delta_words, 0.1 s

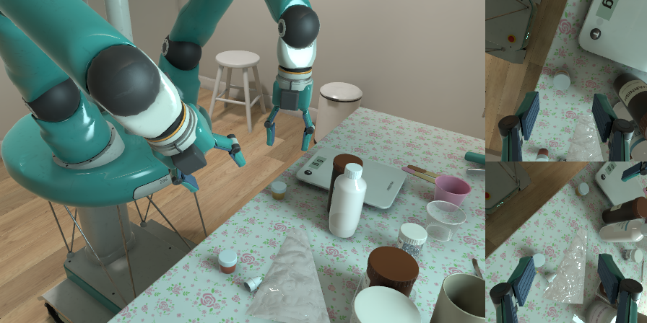R -36 340 513, 36 79 49, 86 -48 15, 70. L 102 411 736, -1 100 0, 97 1 -26, 60. Camera 543, 1 53 85, 100 -2 0

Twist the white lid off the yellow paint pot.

R right 11 down 13 away 24 tipaway 12 cw 7 L left 3 down 32 near 7 cw 17
